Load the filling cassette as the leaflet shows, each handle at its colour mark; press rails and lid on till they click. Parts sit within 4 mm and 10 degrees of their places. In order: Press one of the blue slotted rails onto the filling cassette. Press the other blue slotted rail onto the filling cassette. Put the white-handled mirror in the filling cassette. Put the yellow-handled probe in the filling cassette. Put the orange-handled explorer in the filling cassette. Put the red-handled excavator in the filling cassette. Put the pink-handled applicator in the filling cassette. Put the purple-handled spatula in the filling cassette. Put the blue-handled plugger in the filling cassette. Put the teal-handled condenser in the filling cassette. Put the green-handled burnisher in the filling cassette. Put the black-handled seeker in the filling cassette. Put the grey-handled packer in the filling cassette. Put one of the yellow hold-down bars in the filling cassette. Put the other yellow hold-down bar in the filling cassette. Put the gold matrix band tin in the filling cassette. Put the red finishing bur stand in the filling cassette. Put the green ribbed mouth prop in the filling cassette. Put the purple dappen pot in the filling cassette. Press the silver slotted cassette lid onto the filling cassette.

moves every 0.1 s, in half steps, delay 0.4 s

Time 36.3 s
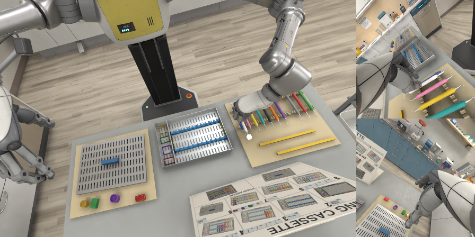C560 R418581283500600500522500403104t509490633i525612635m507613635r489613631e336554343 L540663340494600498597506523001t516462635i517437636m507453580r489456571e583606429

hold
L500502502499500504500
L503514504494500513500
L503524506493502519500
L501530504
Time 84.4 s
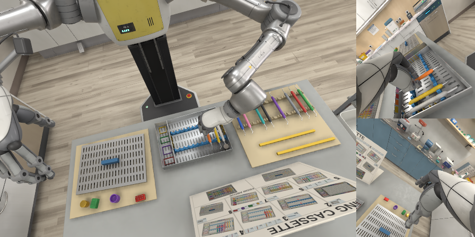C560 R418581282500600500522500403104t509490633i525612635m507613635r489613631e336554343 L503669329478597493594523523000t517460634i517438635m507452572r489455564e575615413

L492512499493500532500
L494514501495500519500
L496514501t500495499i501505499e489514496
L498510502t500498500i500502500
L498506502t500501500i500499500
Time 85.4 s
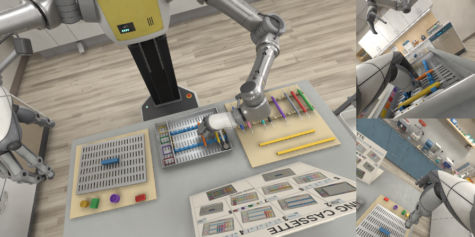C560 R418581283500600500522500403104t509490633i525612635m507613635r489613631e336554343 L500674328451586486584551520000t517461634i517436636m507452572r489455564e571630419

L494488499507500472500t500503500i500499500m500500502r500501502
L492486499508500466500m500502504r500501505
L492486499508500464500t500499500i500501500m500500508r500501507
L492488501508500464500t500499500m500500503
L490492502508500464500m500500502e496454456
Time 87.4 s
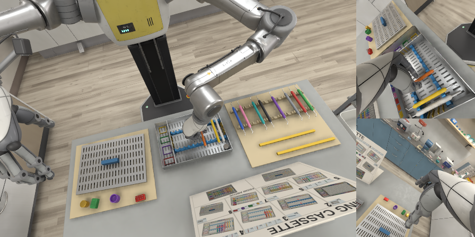C560 R418581282500600500522500403104t509490633i525612635m507613635r489613631e336554343 L498671328537593508590462521004t516464634i517435635m507453580r489457571e563605390

L490514502507500481500t501494498i501506498m500500497r500500497
L498510502503500491500t500498500i500502500m499500500r499500500
L505504503t499503501i500501501r500500501
Lt500501500i500497500
L503502504t500496499i500502499m500500498r500500498
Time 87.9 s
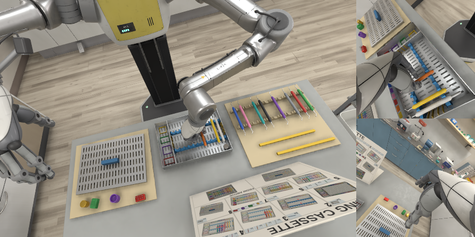C560 R418582282500600500522500403104t509490633i525612635m507613635r489613631e336554343 L497673328547587512585451520000t517461633i517439634m507453579r489457570e558605385

Lm501500496r500500497
Lt500496499i500503499r500500497
Lt500496499m500500497r500500497
L500496502i500503499m500500497r500500497
L500486502t500496499m500500497r500499497
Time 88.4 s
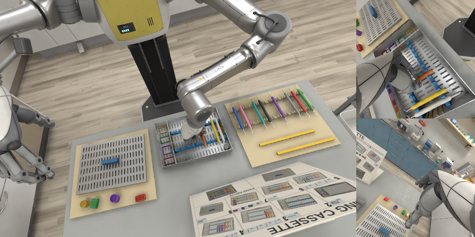C560 R418581282500600500522500403104t509490633i525612635m507613635r489613631e336554343 L498674328547587512585451520000t517462634i517438635m507453578r489457569e558605385

L500474502498500502500t500496499m500500497
L509470505496500513500t500496499r500499498
L515472505494500525500t500496499m500500498r500499499
L524478508493498532500t500496499
L526486508493498532500
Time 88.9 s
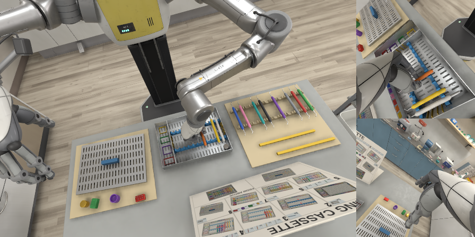C560 R418581282500600500522500403104t509490633i525612635m507613635r489613631e336554343 L498671328546588511586453520000t517461634i517438635m507453573r489456565e559604385

L523492506493500532500
L517494507493500532500
L517496507492498534500
L519496507492498534500e526510546
L521496506493500532500
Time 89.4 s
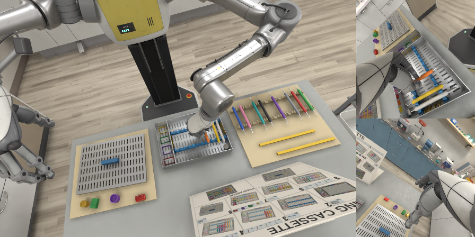C560 R418581283500600500522500403104t509490633i525612635m507613635r489613631e336554343 L502667329524597506594476523000t517461634i517438635m507453572r489455564e569604397

L521496506493500532500
L519500507493500532500
L519500507493498532500
L511498504496498521500
hold
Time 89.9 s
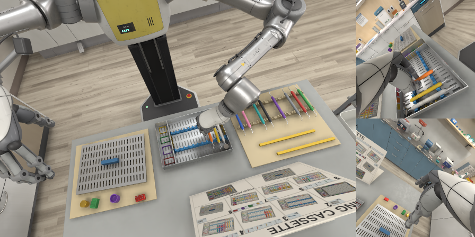C560 R418581283500600500522500403104t509490633i525612635m507613635r489613631e336554343 L506667330492600498597509524000t517461634i517438635m507453572r489455564e576607409

L498498500
hold
L498500502t499496499
L498506502t499496499
L498514502498502498500t499497499
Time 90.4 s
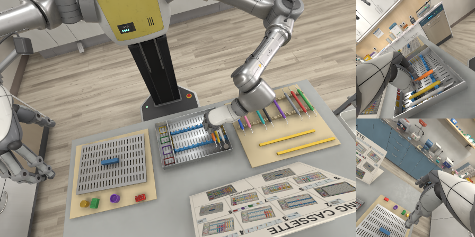C560 R418581283500600500522500403104t509490633i525612635m507613635r489613631e336554343 L508667330480598495595521524000t517461634i517438635m507453572r489455564e577611415

L498520502t500499500i500501500
L498520502t500501500i500499500
L500512502
L500502502500500500500t500501500i500499500
L496498501t500502500i500499500
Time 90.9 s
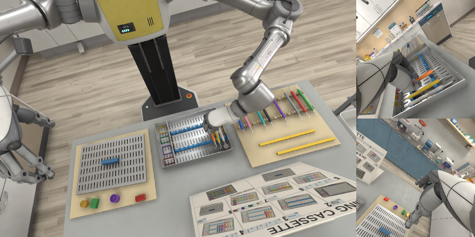C560 R418581283500600500522500403104t509490633i525612635m507613635r489613631e336554343 L507669330480598495595520523000t517461634i517438635m507453572r489455564e577612415

L494494499
Lt500502500
hold
hold
Lt500501500m500500502r500501503
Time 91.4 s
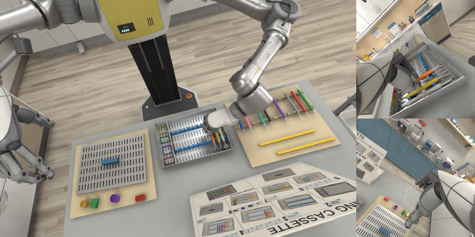C560 R418581283500600500522500403104t509490633i525612635m507613635r489613631e336554343 L507671330480598495595520523002t516463634i517436635m507453572r489455564e576613414

L498498502502500498500i500499500m500500506r500501505
L498496500510496490500r500501505
L495494497519492482500i499499500m499500505r500501504
L495494495523492478500i499499501
L493496495522492476500m500500503r500500502
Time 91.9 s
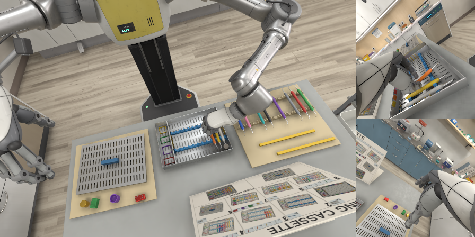C560 R418581283500600500522500403104t509490633i525612635m507613635r489613631e336554343 L507671330481598496595519524004t516464634i517435635m507453575r489456568e576613414

L491498497518496473500t500498500i500502500m500500501r500500501
L492498499513500469500t500494499i501506498m500500498r500499498
L492498499511504468500t500500501i500501500m500500501r500500501
L492498499511504468500m500500501r500500501e471476448
L490500500511504468500e466480447
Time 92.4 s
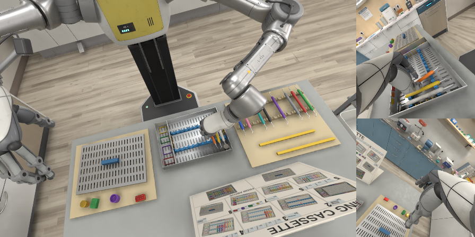C560 R418581282500600500522500403104t509490633i525612635m507613635r489613631e336554343 L506670329502599514595494530003t516463634i517435635m507453580r489457571e573607404

L490500500511504468500t500501500i500499500e465482449
L490502500509506468500
L492502499509506468500
L490502500511504468500
L492502501509504470500
